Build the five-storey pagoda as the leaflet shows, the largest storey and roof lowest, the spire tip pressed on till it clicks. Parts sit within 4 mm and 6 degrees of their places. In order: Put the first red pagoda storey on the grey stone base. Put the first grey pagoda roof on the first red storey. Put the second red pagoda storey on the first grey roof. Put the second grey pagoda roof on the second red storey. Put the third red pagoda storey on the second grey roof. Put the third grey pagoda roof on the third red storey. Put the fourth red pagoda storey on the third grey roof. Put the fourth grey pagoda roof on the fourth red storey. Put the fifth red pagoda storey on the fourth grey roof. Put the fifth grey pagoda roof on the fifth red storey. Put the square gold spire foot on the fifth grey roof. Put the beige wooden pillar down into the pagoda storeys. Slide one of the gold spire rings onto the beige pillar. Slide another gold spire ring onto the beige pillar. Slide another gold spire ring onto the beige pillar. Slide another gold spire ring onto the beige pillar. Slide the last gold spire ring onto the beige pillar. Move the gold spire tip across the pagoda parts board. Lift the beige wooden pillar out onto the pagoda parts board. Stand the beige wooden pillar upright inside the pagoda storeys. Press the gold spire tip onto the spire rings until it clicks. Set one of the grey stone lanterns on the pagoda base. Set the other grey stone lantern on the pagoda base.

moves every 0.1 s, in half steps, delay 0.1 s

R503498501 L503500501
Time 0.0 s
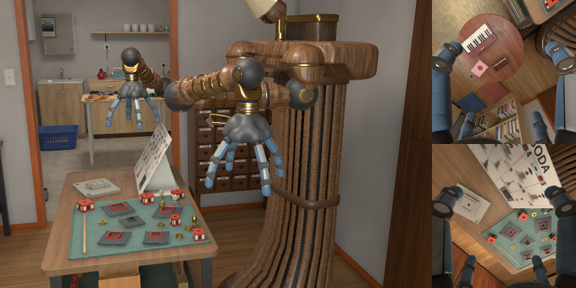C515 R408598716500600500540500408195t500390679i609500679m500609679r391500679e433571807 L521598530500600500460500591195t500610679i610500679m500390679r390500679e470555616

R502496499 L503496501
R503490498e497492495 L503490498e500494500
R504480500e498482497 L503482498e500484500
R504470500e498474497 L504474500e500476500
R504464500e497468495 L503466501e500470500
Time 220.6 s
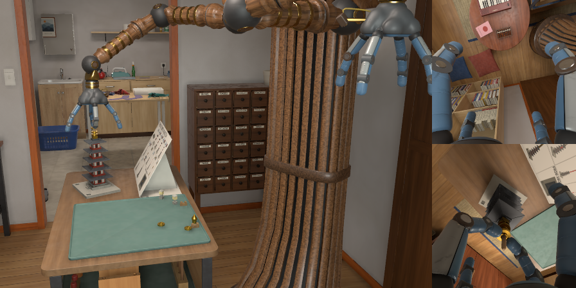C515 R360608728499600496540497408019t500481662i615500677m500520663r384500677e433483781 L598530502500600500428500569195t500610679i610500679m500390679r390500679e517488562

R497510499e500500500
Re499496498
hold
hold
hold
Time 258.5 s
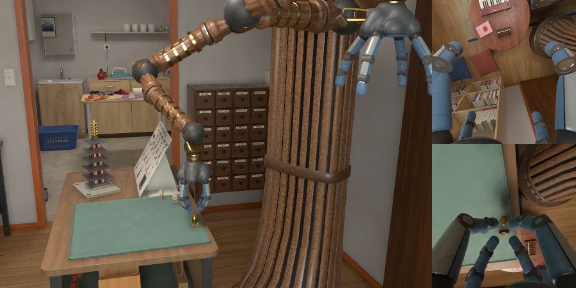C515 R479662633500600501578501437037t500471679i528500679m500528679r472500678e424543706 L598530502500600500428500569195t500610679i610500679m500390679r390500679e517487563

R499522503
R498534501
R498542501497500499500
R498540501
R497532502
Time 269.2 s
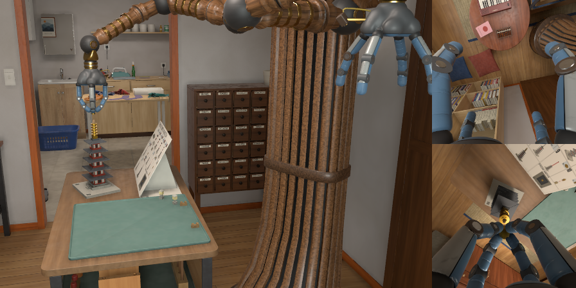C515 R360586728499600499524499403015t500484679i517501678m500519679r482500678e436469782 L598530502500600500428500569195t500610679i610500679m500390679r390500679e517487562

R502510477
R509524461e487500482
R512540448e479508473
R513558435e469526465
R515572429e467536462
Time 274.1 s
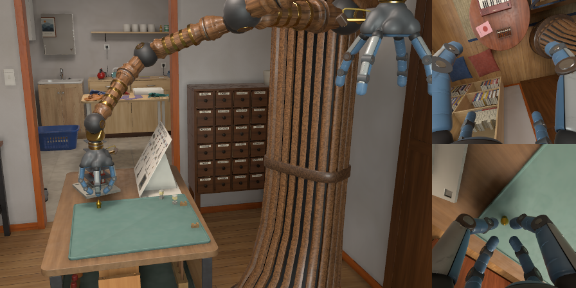C515 R378660668499600500524500403038t500471679i528500679m500529679r471500679e420527739 L598530502500600500428500569195t500610679i610500679m500390679r390500679e517487562

hold
hold
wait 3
R500502500
hold
R499502503
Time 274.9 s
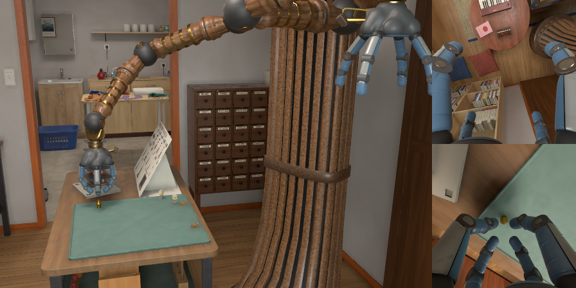C515 R378659668499600500524500403038t500471679i528500679m500529679r471500679e419526740 L598530502500600500428500569195t500610679i610500679m500390679r390500679e517487562

hold
hold
Rt500499500i501500500r499500500
Rt500488504i517500505m500511504r483500505
Rt500463507i556500507m500537507r445500507
Rt500440504i594500491m500561504r407500491
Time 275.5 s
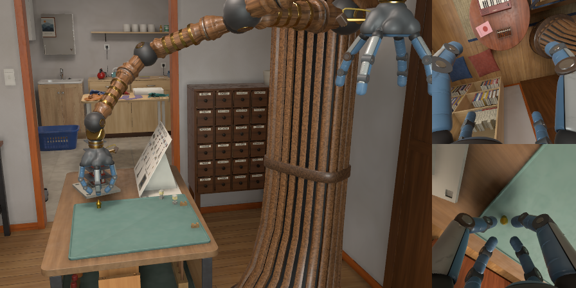C515 R378659669499600500524500403053t500463682i539500683m500536681r461500683e419526740 L598530502500600500428500569195t500610679i610500679m500390679r390500679e517487562

Rt500441497i591500477m500564496r410500477
Rt500460493i556500477m500546493r444500477
Rt500478494r478500487
Rt500489496i513500490r487500490
Rt500495498
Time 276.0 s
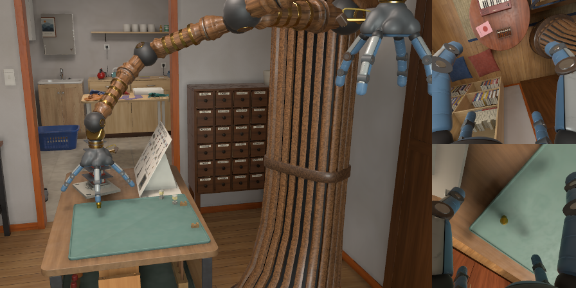C515 R378659669499600500524500403195t500392680i638500664m500608680r362500664e419526740 L598530502500600500428500569195t500610679i610500679m500390679r390500679e517487562

hold
R498500501t500508500m500498499
R498490501t500515500m500492499r499500499
R497474502t500513500m500489499
R495454510499506498500t500509500m500489500
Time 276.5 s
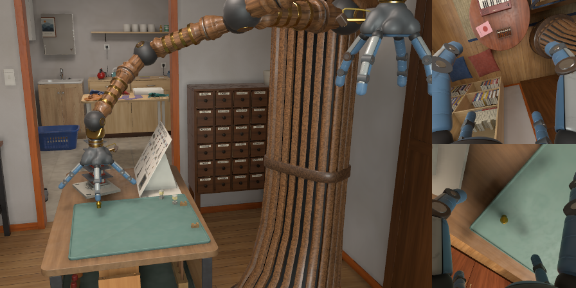C515 R378657669499600500524500403183t500401679i645500659m500603679r355500658e419525741 L598530502500600500428500569195t500610679i610500679m500390679r390500679e517487562

R492438524499512498500t500505500m500488500e493450535
R484430546500522500500t500504500m500488500
R480428562502530499500t500505500m500488500
R478428570501536497500t500507500m500488500
R476428571499536498500t500507500m500488500e515446561
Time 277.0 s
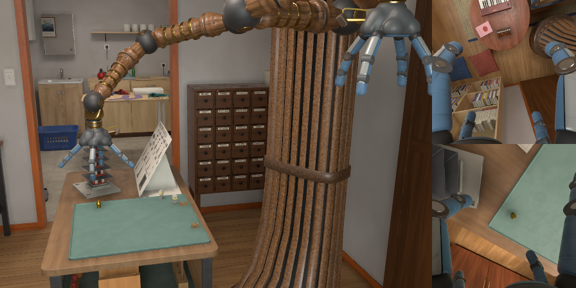C515 R375639679499600500505500400155t500410679i645500659m500585679r354500658e419513752 L598530502500600500428500569195t500610679i610500679m500390679r390500679e517488562

R475428573499536498500t500508500m500488500e517446558
R476428571501536497500t500508500m500488500e521448556
R476430574501536497500t500508500m500488500e520448551
R476432571499536498500t500508500m500488500
R475430573501536497500t500508500m500488500
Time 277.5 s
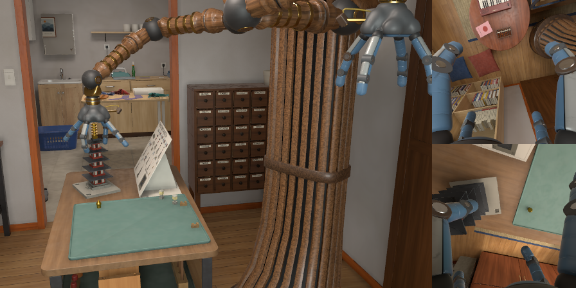C515 R368616701499600500466499406120t500424679i645500659m500564679r354500658e427497772 L598530502500600500428500569195t500610679i610500679m500390679r390500679e517488562

R476430571501536497500t500509500m500488500
R475432570502536499500t500511500m500488500e523450537
R477438564500534500500t500512500m500488499e522454531
R478444556500528500500t500512500m500488494e523460528
R481454549501524497500t500512500m500488490e517466520
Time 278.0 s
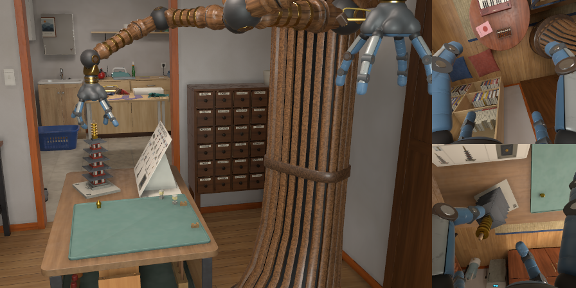C515 R363599718499600500440499420088t500440679i645500659m500548678r354500658e432487781 L598530502500600500428500569195t500610679i610500679m500390679r390500679e517487562

R485466540501520497500t500512500m500489487
R486476530500516500500t500512495m500488490
R490492522500512500500t500512490m500489494
R492500514t500511488m500490498
R493504504502502499500t500512489
